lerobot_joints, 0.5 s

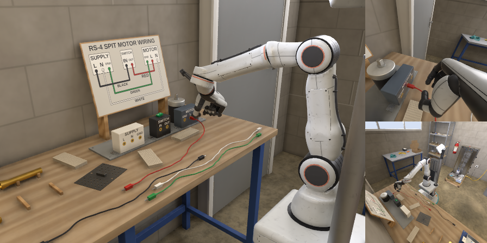R joints -5 4 109 -68 69 110, 638 -95 921, 43 -2 -90, -4 -100 0, 10, tips 24 44 155, 25 89 157, 9 62 105, -14 57 94, -30 55 84. Torso joints 327. Base. Camera -216 930 1407, 64 -68 -36, -73 -68 -1
{"j1.pos": -5.5, "j2.pos": 3.5, "j3.pos": 108.8, "j4.pos": -67.7, "j5.pos": 69.4, "j6.pos": 110.0, "grip.pos": 7, "thumb_x.pos": 24.4, "thumb_y.pos": 44.5, "thumb_z.pos": 154.6, "index_x.pos": 25.1, "index_y.pos": 88.8, "index_z.pos": 157.0, "middle_x.pos": 9.1, "middle_y.pos": 62.0, "middle_z.pos": 105.3, "ring_x.pos": -13.8, "ring_y.pos": 57.4, "ring_z.pos": 93.9, "little_x.pos": -30.1, "little_y.pos": 55.4, "little_z.pos": 84.2, "t1.pos": 326.8, "forward.pos": 0.0, "left.pos": 0.0, "turn_left.pos": 0.0}

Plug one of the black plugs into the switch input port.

{"j1.pos": -17.3, "j2.pos": 5.5, "j3.pos": 105.0, "j4.pos": -73.1, "j5.pos": 97.6, "j6.pos": 119.0, "grip.pos": 7, "thumb_x.pos": 24.9, "thumb_y.pos": 44.5, "thumb_z.pos": 154.7, "index_x.pos": 25.1, "index_y.pos": 88.5, "index_z.pos": 156.8, "middle_x.pos": 8.7, "middle_y.pos": 61.9, "middle_z.pos": 105.0, "ring_x.pos": -13.9, "ring_y.pos": 57.4, "ring_z.pos": 94.0, "little_x.pos": -29.6, "little_y.pos": 55.5, "little_z.pos": 84.3, "t1.pos": 326.7, "forward.pos": 0.0, "left.pos": 0.0, "turn_left.pos": 0.0}
